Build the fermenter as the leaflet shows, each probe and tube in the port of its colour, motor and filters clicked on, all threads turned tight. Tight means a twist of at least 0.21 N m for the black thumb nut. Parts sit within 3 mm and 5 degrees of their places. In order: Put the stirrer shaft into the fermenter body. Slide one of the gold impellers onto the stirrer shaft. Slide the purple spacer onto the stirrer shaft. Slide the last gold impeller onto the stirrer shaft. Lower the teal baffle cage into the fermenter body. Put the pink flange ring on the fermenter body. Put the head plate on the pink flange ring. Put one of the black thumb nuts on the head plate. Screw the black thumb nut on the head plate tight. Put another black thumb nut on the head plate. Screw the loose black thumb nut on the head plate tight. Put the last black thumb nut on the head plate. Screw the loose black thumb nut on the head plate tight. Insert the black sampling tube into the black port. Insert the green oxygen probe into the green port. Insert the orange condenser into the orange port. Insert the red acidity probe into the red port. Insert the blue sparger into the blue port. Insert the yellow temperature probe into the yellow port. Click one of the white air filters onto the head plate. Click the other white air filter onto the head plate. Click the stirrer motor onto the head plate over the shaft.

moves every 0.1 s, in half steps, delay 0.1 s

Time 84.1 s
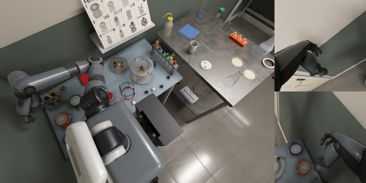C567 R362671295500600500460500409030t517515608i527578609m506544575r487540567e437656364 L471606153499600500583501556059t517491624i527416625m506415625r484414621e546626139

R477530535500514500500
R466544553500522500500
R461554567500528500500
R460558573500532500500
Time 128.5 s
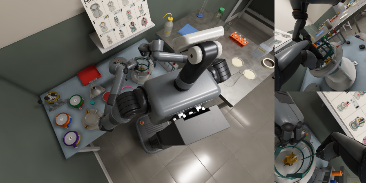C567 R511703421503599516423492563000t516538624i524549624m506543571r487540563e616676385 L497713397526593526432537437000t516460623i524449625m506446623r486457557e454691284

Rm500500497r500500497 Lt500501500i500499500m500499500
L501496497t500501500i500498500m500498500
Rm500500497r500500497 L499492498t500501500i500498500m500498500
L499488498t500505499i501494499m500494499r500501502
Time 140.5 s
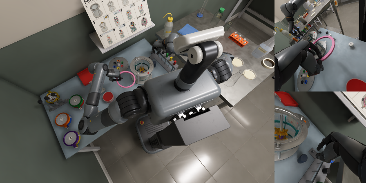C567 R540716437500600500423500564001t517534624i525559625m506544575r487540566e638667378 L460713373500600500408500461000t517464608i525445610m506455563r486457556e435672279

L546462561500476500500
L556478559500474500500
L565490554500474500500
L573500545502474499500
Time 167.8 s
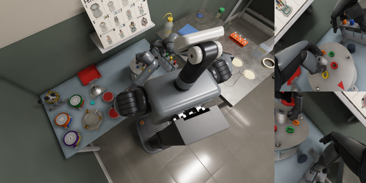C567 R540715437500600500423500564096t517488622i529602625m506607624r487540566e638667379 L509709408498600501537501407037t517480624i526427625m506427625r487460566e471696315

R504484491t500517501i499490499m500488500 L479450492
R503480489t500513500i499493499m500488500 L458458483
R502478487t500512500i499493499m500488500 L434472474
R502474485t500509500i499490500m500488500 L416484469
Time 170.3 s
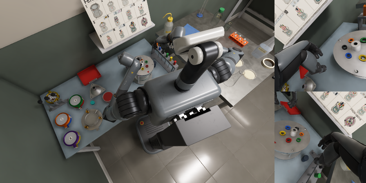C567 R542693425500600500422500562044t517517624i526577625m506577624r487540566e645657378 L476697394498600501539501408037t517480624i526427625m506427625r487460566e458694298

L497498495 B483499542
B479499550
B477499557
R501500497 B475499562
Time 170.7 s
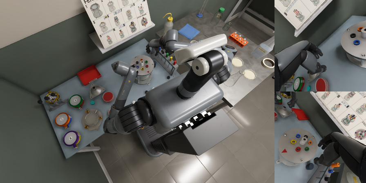C567 R527693415500600500414500551044t517517624i526577625m506577624r487540566e637658382 L467697375498600501551501414037t517480624i526427625m506427625r487460566e461694280

R499500498 L501500497 B472498568
B470498573
B469498577
B468497579
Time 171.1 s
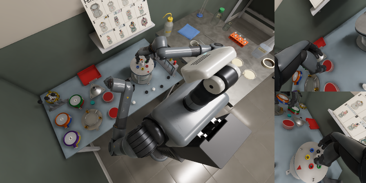C567 R508693396500600500405500531044t517517624i526577625m506577624r487540566e623658388 L457697345498600500568502427037t517480624i526427625m506427625r487460566e472694251

B467497581
B467497580
B467497578
B468497576
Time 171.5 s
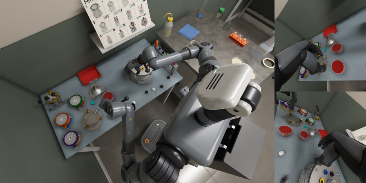C567 R491693369500600500400500507044t517517624i526577625m506577624r487540566e604658390 L455697307498600500584502446037t517480624i526427625m506427625r487460566e491694221

B470498572
B471498568
B473498564
B476498559
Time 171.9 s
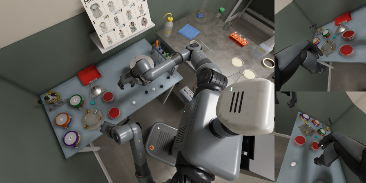C567 R482693343500600500401500485044t517517624i526577625m506577624r487540566e588658387 L461697274498600500594502466037t517480624i526427625m506427625r487460566e516694197

B479498551
B482499543
R499500503 L498500504 B486499534
R500500504 B489499526
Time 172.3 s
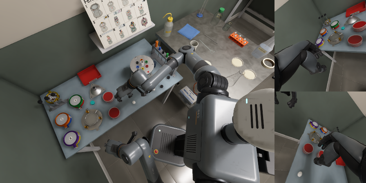C567 R480693325500600500404500471044t517517624i526577625m506577624r487540566e577658384 L468697254498600499598502479037t517480624i526427625m506427625r487460566e537694184

B493499518
B497499510
L499500503
R499502503
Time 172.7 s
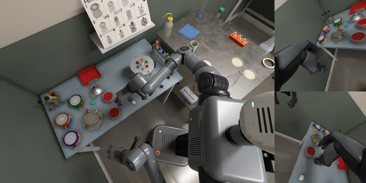C567 R480693318500600500406500466044t517517624i526577625m506577624r487540566e573658382 L472697247498600499599502485037t517480624i526427625m506427625r487460566e544694181

hold
hold
hold
R499512526500510500500 B500500500
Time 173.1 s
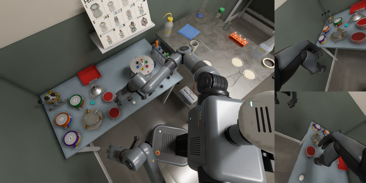C567 R480693319500600500406500466044t517517624i526577625m506577624r487540566e573657382 L471697247498600499599502485037t517480624i526427625m506427625r487460566e544694181

R499528557500520500500
R509542578500528500500
R522552587500534500500
R540560579500536500500
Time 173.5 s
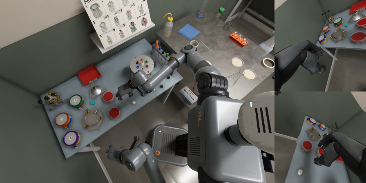C567 R481700332500600500402500482044t517517624i526577625m506577624r487540566e580657383 L471697247498600499599502485037t517480624i526427625m506427625r487460566e544694181

R556566562500536500500
R567572546500534500500
R572574534501534502500
R573578529501532502500
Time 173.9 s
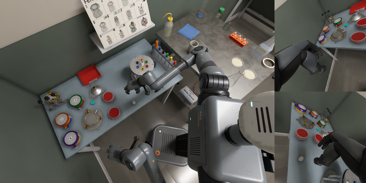C567 R494715345500600500400500509044t517517624i526577625m506577624r487540566e597658382 L471697247498600499599502485037t517480624i526427625m506427625r487460566e544694181

R572580527502530499500
R568580532502530499500
R562582538500530500500
R554582544500528500500e549522461
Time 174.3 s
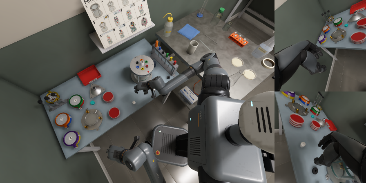C567 R509732351500600500405500532044t517517624i526577625m506577624r487540566e614664374 L471697247498600499599502485037t517480624i526427625m506427625r487460566e544694181

R548576548500526500500
R536562544500520500500
R522544533502512499500
R510522517502506499500
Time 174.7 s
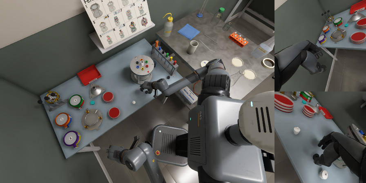C567 R518746360499600500412500547044t517517624i526577625m506577624r487540566e623669366 L471697247498600499599502485037t517480624i526427625m506427625r487460566e544694181

hold
hold
hold
hold
R503514501
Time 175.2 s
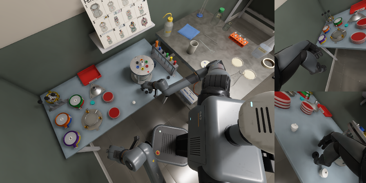C567 R519749362500600500413500549044t517517624i526577625m506577624r487540566e624670365 L471697247498600499599502485037t517480624i526427625m506427625r487460566e544694181

R504528500
R503534501
R500532500
R500520500
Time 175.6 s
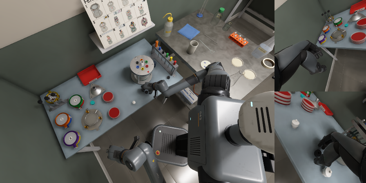C567 R520755362500600500413500549044t517517624i526577625m506577624r487540566e624672363 L471697247498600499599502485037t517480624i526427625m506427625r487460566e544694181

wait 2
Rt500503500i500497500m500497500
Rt500505500i500495500m500495500
hold
Rt500504500i500495500m500495500
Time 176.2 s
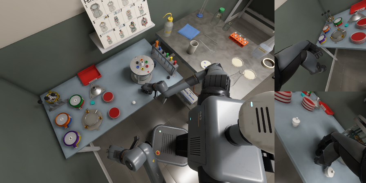C567 R520757362500600500413500549042t517518624i526576625m506576624r487540566e623674362 L471697247498600499599502485037t517480624i526427625m506427625r487460566e544694181

Rt500504500i500495500m500495500
Rt500504500i500495500m500495500
Rt500504500i500495500m500495500
Rt500504500i500495500m500495500
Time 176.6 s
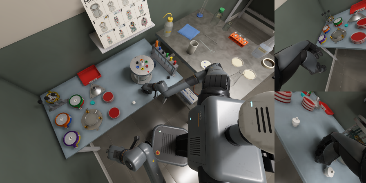C567 R520757362500600500413500549030t517523624i526570625m506569624r487540566e623674362 L471697247498600499599502485037t517480624i526427625m506427625r487460566e544694181

Rt500504500i500495500m500495500
Rt500500499i500495500m500495500
Rt500504499i500498499m500499499
Rt501512497i500496498m500496498r500500498
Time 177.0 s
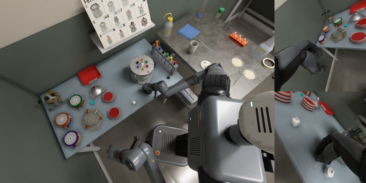C567 R520757362500600500413500549023t517525624i525565625m506564625r487540566e623674362 L471697247498600499599502485037t517480624i526427625m506427625r487460566e544694181

Rt502521495i500493498m500494497r500500497
Rt502521494i499492497m500492496
Ri499490497m500491496r500500497
Ri499489497r500500497
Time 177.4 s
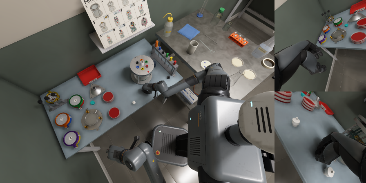C567 R520757362500600500413500549020t517528623i525565625m506564624r487540564e623674362 L471697247498600499599502485037t517480624i526427625m506427625r487460566e544694181

hold
Rr500500497
hold
R499496498
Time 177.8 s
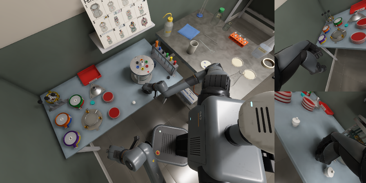C567 R520757362500600500413500549019t517528623i525564625m506564624r487540561e623674362 L471697247498600499599502485037t517480624i526427625m506427625r487460566e544694181

R495478496r500501498
R486458492e493482520
R470440485
R456426482500498500500t501518495r500501499
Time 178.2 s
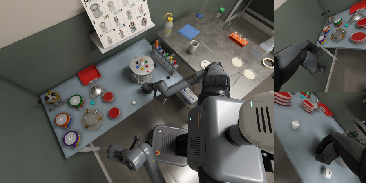C567 R518752361500600500413499549019t517528623i525564625m506564624r487541558e623672364 L471696247498600499599502485037t517480624i526427625m506427625r487460566e544694181

R451414488499496498500
R451406499499496498500
R455406515e464468540
R462406530500496500500
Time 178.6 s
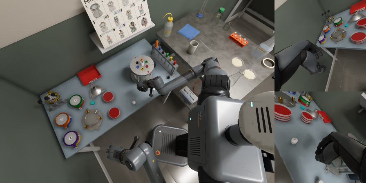C567 R508734359500600500412500547019t517528623i525564625m506564624r487542557e616669371 L471697247498600499599502485037t517480624i526427625m506427625r487460566e544694181

R470410548
R477416563500496500500
R485426572
R491434578500498500500
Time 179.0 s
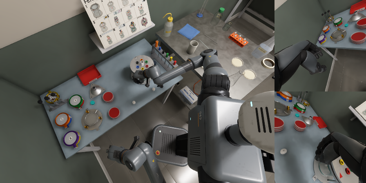C567 R501714369500600500411500545019t517528623i525564625m506564624r487542557e611658379 L471697247498600499599502485037t517480624i526427625m506427625r487460566e544694181

R498454571500496500500
R503476556501496502500e510470506
R509504534
R511524510
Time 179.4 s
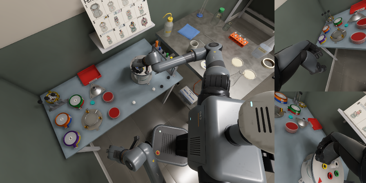C567 R500704384500600500410500543019t517528623i525564625m506564624r487542557e613649381 L471697247498600499599502485037t517480624i526427625m506427625r487460566e544694181

R507522500502500499500
hold
hold
hold
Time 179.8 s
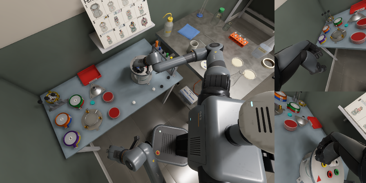C567 R502708386500600501409500542019t517528623i525564625m506564624r487542557e614650381 L471697247498600499599502485037t517480624i526427625m506427625r487460566e544694181

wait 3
R503510501498500501500
R505518501
R504522502
R501520502500502500500
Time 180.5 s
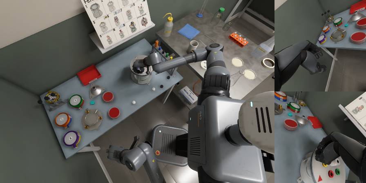C567 R502710386500600500409500542019t517528623i525564625m506564624r487542557e615651380 L471697247498600499599502485037t517480624i526427625m506427625r487460566e544694181

R499512503500522500500
R501508502500544500500
R502504499500552500500
R504504500499554498500
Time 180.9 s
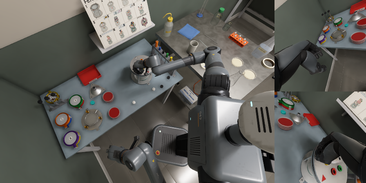C567 R502712386499600500417499556019t516529623i525565625m506564624r487542557e613657378 L471697247498600499599502485037t517480624i526427625m506427625r487460566e544694181

R504504500499554498500
R503504498500556500500e463536492
R502504496500556500500
R502504496499554498500
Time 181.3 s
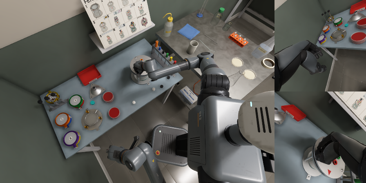C567 R502712386499600500446499584019t516529623i525565625m506565624r487542557e606665376 L471697247498600499599502485037t517480624i526427625m506427625r487460566e544694181

R501504497499554498500
R502504499499554498500
R502504499499554498500
R504504500499550498500e453526484
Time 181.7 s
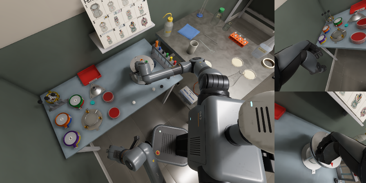C567 R501712386499600500484500599019t516529623i525565625m506565624r487542557e596674373 L471697247498600499599502485037t517480624i526427625m506427625r487460566e544694181

R504500500499532498500
R504494500
R504490500
R503486498
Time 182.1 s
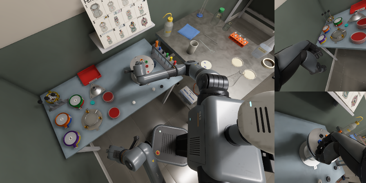C567 R501712386500600500508500600019t517529623i525565625m506564624r487542557e589677371 L471697247498600499599501485037t517480624i526427625m506427625r487460566e544694181

R503486498
R503486498501502502500
hold
hold
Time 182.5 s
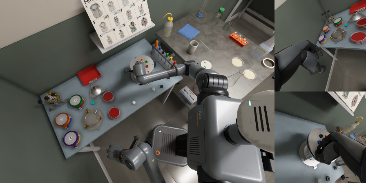C567 R501711386500600500508500600019t517529623i525565625m506564624r487542557e589678371 L471697247498600499599501485037t517480624i526427625m506427625r487460566e544694181

R503492498t501509498i500494499m500495499
R503498498t500499500i500499500m500499500
R503498498i500501500m500501500
R503500498500492500500t500498500i500502500m500502500
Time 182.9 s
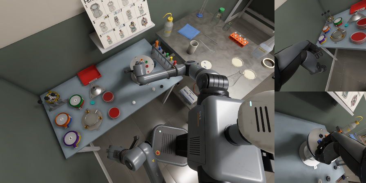C567 R502712386499600500509500600021t517528624i525566625m506565625r487542557e589678371 L471697247498600499599502485037t517480624i526427625m506427625r487460566e544694181

R503500501500454500500t500498500m500502500
R502500503502414499500t500497500i500502500m500503500e581442533
R502498503502396499500t500494500i501506499m500506499r500499503
R503498501500392500500t500494500r500498506
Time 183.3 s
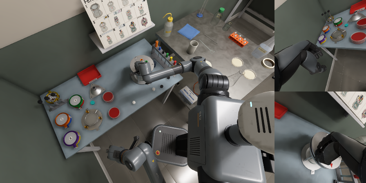C567 R502712386500600500466500594027t517525624i525568625m506568625r487542557e598672374 L471697247498600499599502485037t517480624i526427625m506427625r487460566e544694181

R502498499500392500500t500496500m500504500r500498507e575420520
R498498501501400502500i500501500r500499506
R492496514499438503500r500500504
R487498522499478503500
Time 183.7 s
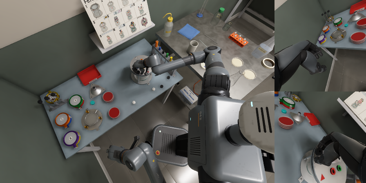C567 R502712387501600500411500546036t517520624i526573625m506573625r487540565e613655379 L472697247498600499599502485037t517480624i526427625m506427625r487460566e544694181

R474500499
R460500475
R448498480t502504500
R443500502t503510500
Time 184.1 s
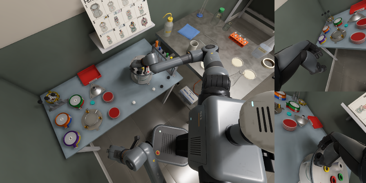C567 R497712386500600500409500542045t515511624i526573625m506573625r487540566e610654381 L472696247498600499599502485037t517480624i526427625m506427625r487460566e544694181

R458500539t501514499e464496510
R482502567t499512499
R497502550t499505499
R504498519t499499500
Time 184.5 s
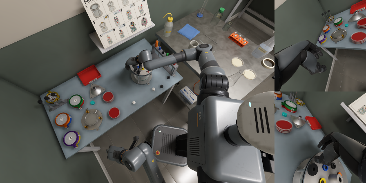C567 R489712393500600500409500542034t518523623i526573625m506573625r487540566e602654383 L471697247498600499599501485037t517480624i526427625m506427625r487460566e544694181

Rt500497500
R501498497t500496500
R497500499
hold
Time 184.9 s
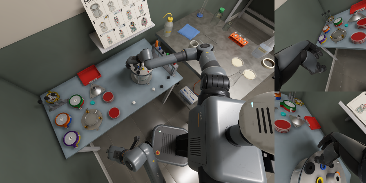C567 R489712395500600500409500542035t517521623i526573625m506573625r487540566e602654383 L471697247498600499599502485037t517480624i526427625m506427625r487460566e544694181

hold
hold
hold
R501498497
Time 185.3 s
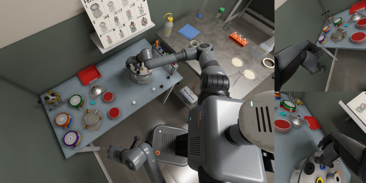C567 R489712395500600500409500543036t517520623i526573625m506573625r487540566e602654383 L472697247498600499599502485037t517480624i526427625m506427625r487460566e544694181

hold
R501500502
hold
hold
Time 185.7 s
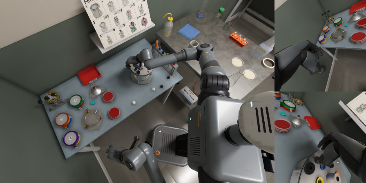C567 R490712395500600500409500543036t517520623i526573625m506573625r487540566e602654383 L471697247498600499599502485037t517480624i526427625m506427625r487460566e544694181

R539500502
R573500501
R562500479
R527498459
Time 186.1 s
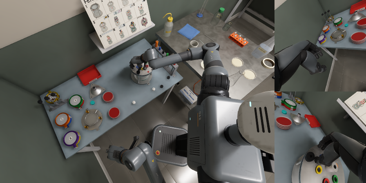C567 R497712396500600500410500543036t517520623i526573625m506573625r487540566e610651382 L471697247498600499599501485037t517480624i526427625m506427625r487460566e544694181

R488500453
R460502456
R446500476
R444500503t503508500
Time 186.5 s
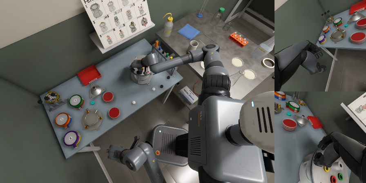C567 R497712386500600500409500543044t515512624i526573625m506573625r487540566e610653381 L472696247498600499599502485037t517480624i526427625m506427625r487460566e544694181

R460500542t501512500
R487500568t499511500
R536502556500498500500t498507500
R572500522t499500500e564464494 L504498502
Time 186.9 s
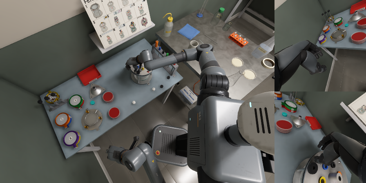C567 R490712393500600500409500542035t518522624i526573625m506573625r487540566e602654383 L471697247498600499599502485037t517480624i526427625m506427625r487460566e544694181

R562498484t499497500
R527496456
R485500448
R458502457t500499500
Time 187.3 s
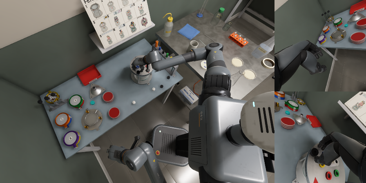C567 R501712390499600500409499542035t517521624i526573625m506573625r487540566e613650381 L472696247498600499599502485037t517480624i526427625m506427625r487460566e544694181

R446500479
R444500503t504508500
R460500542t502513499
R487500568t499512499
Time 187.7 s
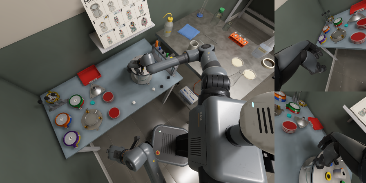C567 R491712387500600500409500542041t519515624i526573625m506573625r487540566e604654382 L472697247498600499599502485037t517480624i526427625m506427625r487460566e544694181

R536502556t498508499 L501500502
R570500523t499501500
R562496486t499497500
R528496458e524496493 L502498496
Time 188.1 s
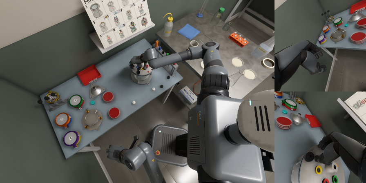C567 R499712396500600500409500542032t518524623i526573625m506573625r487540566e609650382 L472697247498600499599502485037t517480624i526427625m506427625r487460566e544694181

R485500448
R457502456
R444500477
R444500503t504509500
